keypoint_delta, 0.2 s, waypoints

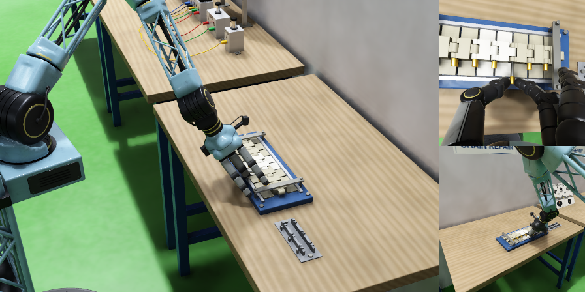R 49 1087 1523, 47 88 8, 33 -10 -94, 7, tips 0 -15 175, 30 99 175, 0 15 178, -30 98 176. Base. Camera 1138, -1 55 84, 100 2 0

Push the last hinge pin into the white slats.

R500500500499501504502500496t500500500i500500500m500500499r500500500 B500500500
